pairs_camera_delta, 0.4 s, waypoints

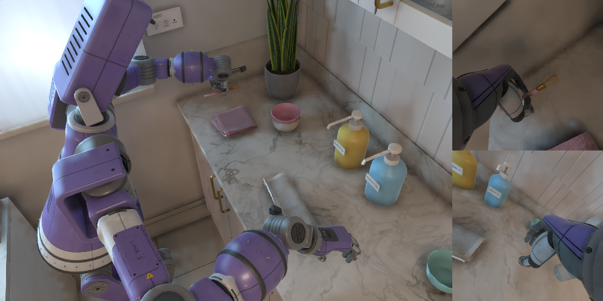R 260 251 912, 23 67 71, 94 -34 1, 36, tips 15 21 124, 21 72 125, 4 72 125, -13 73 121. L -19 -241 1587, 10 70 70, 37 63 -68, 0, tips 17 -35 106, 19 -56 108, 7 -45 63, -10 -43 56. Camera 983, -9 -71 -70

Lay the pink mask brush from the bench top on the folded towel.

R: position x=+0 y=+0 z=+0 grip=+1 thumb thumb_x=+0 thumb_y=-1 thumb_z=+0 index index_x=+0 index_y=+0 index_z=+0 middle middle_x=+0 middle_y=+0 middle_z=+0 | L: position x=+43 y=+77 z=-128 rotation rx=+2.0 ry=+16.0 rz=+16.0 grip=-1 thumb thumb_x=+0 thumb_y=-3 thumb_z=-2 index index_x=+1 index_y=+3 index_z=-2 middle middle_x=+0 middle_y=+0 middle_z=+0 ring ring_x=+0 ring_y=+0 ring_z=+0
